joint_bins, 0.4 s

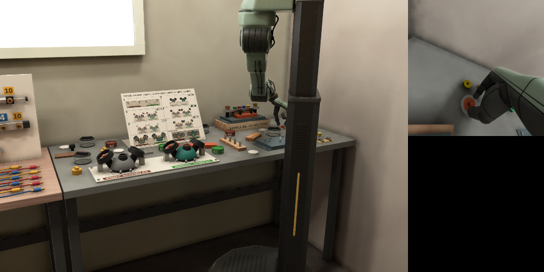R joints 90 44 50 -36 -84 75, -28 -706 28, 0 0 -100, -96 -28 0, 11, tips 19 35 149, 20 78 150, 8 52 89, -13 49 79. Torso joints 630. Base. Camera -72 1547 568, 22 -94 -27, -97 -23 0

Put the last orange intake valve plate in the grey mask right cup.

128 129 119 127 135 133 3 128 133 128 129 122 128 128 128 128 128 128 128 128 128 128 128
